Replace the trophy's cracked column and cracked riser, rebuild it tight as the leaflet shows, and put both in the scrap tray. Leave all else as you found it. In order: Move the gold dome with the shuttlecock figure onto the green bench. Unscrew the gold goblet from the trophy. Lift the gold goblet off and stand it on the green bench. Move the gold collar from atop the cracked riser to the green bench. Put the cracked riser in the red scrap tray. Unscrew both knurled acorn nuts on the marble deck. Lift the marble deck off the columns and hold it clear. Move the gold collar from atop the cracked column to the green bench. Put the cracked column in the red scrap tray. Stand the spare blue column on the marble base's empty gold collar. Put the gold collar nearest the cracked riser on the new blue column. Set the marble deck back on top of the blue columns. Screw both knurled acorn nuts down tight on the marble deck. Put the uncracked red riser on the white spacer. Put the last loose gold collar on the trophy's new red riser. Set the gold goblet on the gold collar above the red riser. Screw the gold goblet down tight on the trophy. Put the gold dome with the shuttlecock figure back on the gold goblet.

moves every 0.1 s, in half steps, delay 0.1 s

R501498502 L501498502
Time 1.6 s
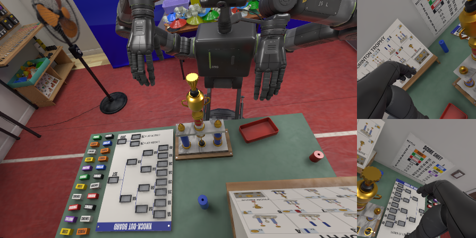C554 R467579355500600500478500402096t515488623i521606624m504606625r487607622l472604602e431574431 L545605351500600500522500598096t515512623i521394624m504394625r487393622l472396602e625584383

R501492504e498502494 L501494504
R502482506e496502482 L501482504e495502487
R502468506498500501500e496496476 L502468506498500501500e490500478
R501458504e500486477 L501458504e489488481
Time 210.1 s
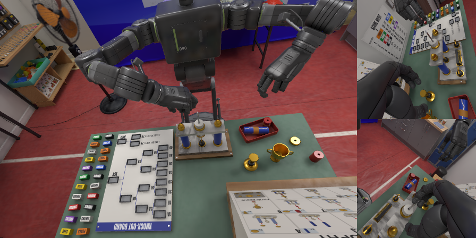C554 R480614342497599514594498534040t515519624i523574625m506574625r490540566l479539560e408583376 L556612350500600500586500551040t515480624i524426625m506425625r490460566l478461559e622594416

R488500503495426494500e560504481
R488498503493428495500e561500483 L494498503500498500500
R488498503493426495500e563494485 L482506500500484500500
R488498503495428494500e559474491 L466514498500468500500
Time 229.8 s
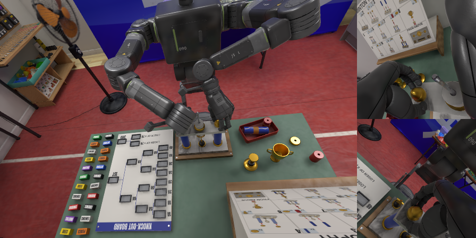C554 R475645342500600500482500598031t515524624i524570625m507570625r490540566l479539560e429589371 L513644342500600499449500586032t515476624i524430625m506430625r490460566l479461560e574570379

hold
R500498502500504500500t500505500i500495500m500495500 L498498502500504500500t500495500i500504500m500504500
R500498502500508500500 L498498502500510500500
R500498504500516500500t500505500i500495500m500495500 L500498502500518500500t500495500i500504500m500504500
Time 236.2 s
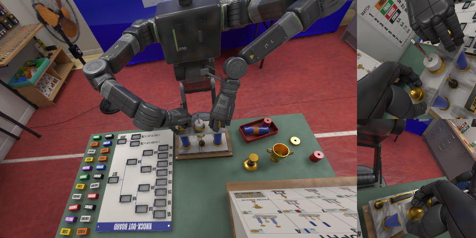C554 R475645343500600500562500578030t515524624i524569625m507569625r490541566l478539560e409593375 L513645343500600500533500594031t515476625i524430626m506431625r491460566l479461560e590565389

R500498502500398500500e594494474 L498498500500396500500
R498500502498396502500 L496498502500396498500
R498498502498402502500e579474489 L498498504500400498500
R498498504498434502500 L499498506500434498500
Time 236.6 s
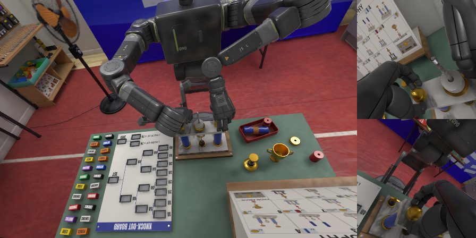C554 R475645343501600501494500600030t515524624i524569625m507569625r490541566l478539560e427590371 L513645342499600499460500592031t515476625i524430626m506431625r491460566l479461560e574564381

L498498504502472498500
hold
hold
R500498500500504500500t500502500i500499500m500498500 L500498502500504500500t500497500i500503500m501502500
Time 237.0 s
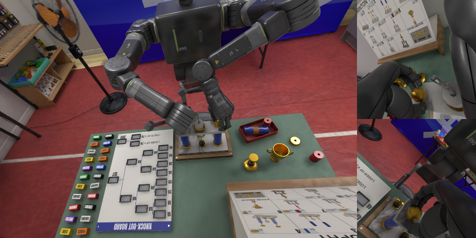C554 R475645343500600500482500598030t515524624i524569625m507569625r490541566l478539560e429589371 L513645342500600500449500586031t515476625i524430626m506431625r491460566l479461560e571564380

R500498500500508500500t500505500i500496500m500495500 L500498502500510500500t500494500i500506500m501505500
R500498502500516500500t500505500 L500498504500518500500i500506500m500505500e513494507
R498498504500528500500t500505500i500496500m500495500e484496502 L500498504500526500500t501500500i500506500m500505500
R498498504500544500500t500499500i500496500m499500500 L500498502500542500500i500502500m500506500
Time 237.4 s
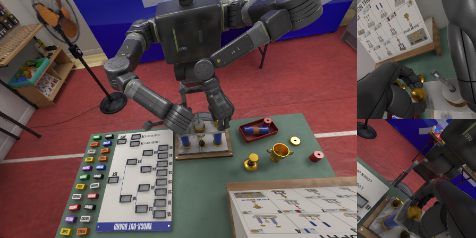C554 R475645343500600500494500600024t515526625i524566625m507565625r490541566l478539560e427589371 L513645342500600500460500592024t515474625i524435626m506435626r491460566l479461560e573563381

R498498502500560500500 L500500502500560500500t500491498i499505499m500503499r500499499
R498500502500580500500t501506499i499500500m500497499e437504513 L498500504500582500500t500483495i499507497m500504497r500500497l500500498e574512528
R498498502500594500500t501513497i499497499m500493498r500500498l501501498 L498498504500596500500t500479494i498509497m500505497
R498496502500600498500t502517496i499494498m500492497r500500497e411496528 L498498504500600502500t501480494i498510497m499507497r500500497l501500497e573514538
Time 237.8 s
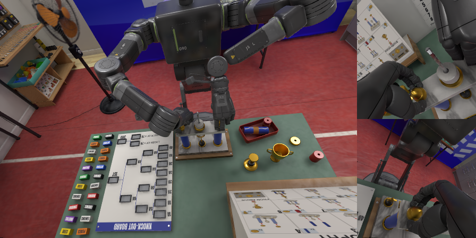C554 R475645342499600500556500583021t514528624i524564625m506564625r490541565l479539559e414589373 L513645342501600500525500597021t515471624i524436626m506436625r491460564l479461558e587565386

R500496502500596498500t503518495i499492498m500491497l501500497 L498498502500596502500r500500497e550500533
R500496502500582498500t503519494i498491497m500491496r500500497l501500497 L498498504500582500500l501500497
R498496502500570498500r500500497 L500498502500570500500r499500497e515498512
R498496502500562498500r500500497l500500498 L498498502498562502500e519522504
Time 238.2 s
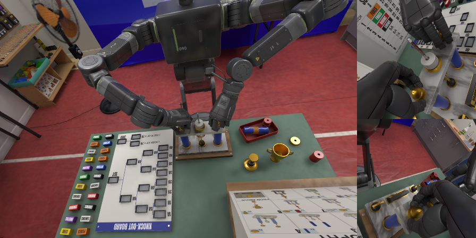C554 R475645342500600500590500544020t515529624i524564625m507564625r490540561l479539556e399587380 L513645342501600501570499572020t515471624i523436626m505437625r491460561l480461555e595565392

R500496502500560500500r500500497l500500498 L498498502498560502500t501482495r500500497l500500498e528564495
R500496502500562500500 L500498502500564500500e529592489
R500496502498566500500r500501497l500501498 L500498502500568500500e516598484
R500496502498568498500 L500498502500568500500t500481494r500499499l500499499
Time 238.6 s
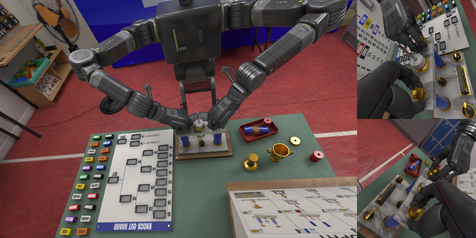C554 R475645342499600500600501499020t515529624i524564625m507564625r490541558l479540553e391582386 L513645342500600500594500533020t515472624i524436626m505437625r491461558l479461553e600581390

R500496502500564498500 L500498502498566500500
R500496502500562498500m499491497r499501499l500501499e502432520 L500498502498564500500
R500496502500564500500e530406515 L500498502500564500500m501507497r499499499l500499499
R500496502500558500500 L500498502500558500500
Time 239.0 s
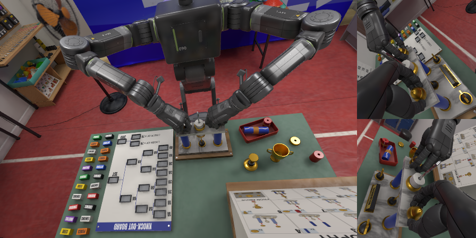C554 R475645343500600500589500453020t515529624i524564625m506564625r490542557l478541552e391567390 L513645342500600500599500486020t515471624i524436626m506437625r490459557l479459552e595590385

R500496502500552500500t502518495r500501499l500501499 L500498502500552500500
R500496504502550500500e531456505 L500498502498550498500r500498499l500499499
R500496504502550500500e506502495 L500498502498548498500
R500498504500562500500e490542483 L500498502500560498500
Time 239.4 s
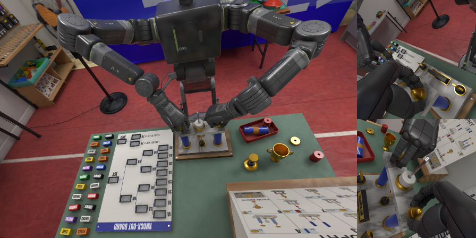C554 R475645343500600501566501425020t514529624i524564625m506564625r490543556l478542551e397558391 L513645342500600500587500451020t514471624i524436626m506436625r490458556l478458551e588593380

R500498502500580500500e501546474 L500498502500578498500
R498498502500594500500 L500498502500592498500
R500498502500602500500 L500498502498600500500e406496468
R500496502500604500500 L500498502498602500500
